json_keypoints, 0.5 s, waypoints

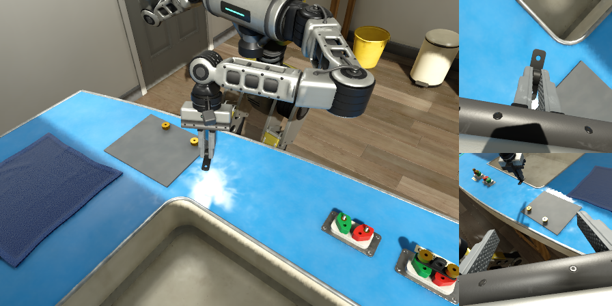R 250 -246 323, 46 77 -44, 87 -50 2, 110. L 438 223 115, 21 13 -97, 62 -78 3, 10. Base. Camera 784 671 688, -48 -51 -72, -71 70 -3
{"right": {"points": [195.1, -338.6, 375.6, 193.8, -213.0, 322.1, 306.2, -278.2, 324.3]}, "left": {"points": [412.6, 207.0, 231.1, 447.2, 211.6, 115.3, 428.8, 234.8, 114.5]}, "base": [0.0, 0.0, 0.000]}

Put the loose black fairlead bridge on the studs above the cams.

{"right": {"points": [195.1, -338.7, 375.5, 193.8, -213.2, 322.0, 306.2, -278.4, 324.2]}, "left": {"points": [359.3, 384.5, 230.1, 376.3, 413.3, 114.4, 357.4, 419.7, 115.0]}}
